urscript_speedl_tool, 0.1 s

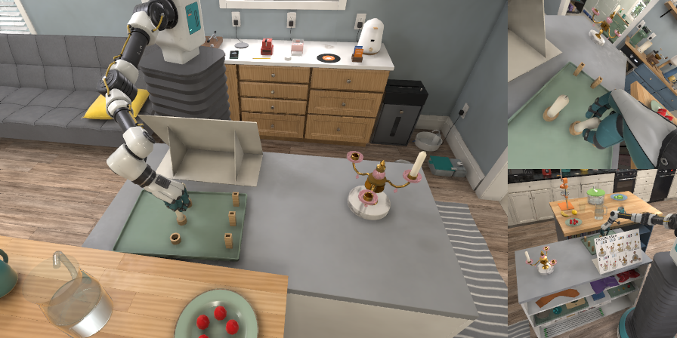R -266 710 604, 0 100 -1, 99 0 -12, 18, tips 15 28 125, 24 62 125, 6 60 126, -10 40 66, -22 39 59. Base. Camera 798, -2 68 74, 100 3 0

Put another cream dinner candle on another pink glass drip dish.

speedl(in_tool([0.000, 0.000, 0.000, 0.00, 0.00, 0.00]), a=5)
rq_move(211)
set_thumb([0.000, 0.000, 0.000])
set_index([0.000, -0.011, 0.002])
set_middle([0.000, 0.000, 0.000])
set_ring([0.000, 0.000, 0.000])
set_little([0.000, 0.000, 0.000])
set_base([0.000, 0.000, 0.00])
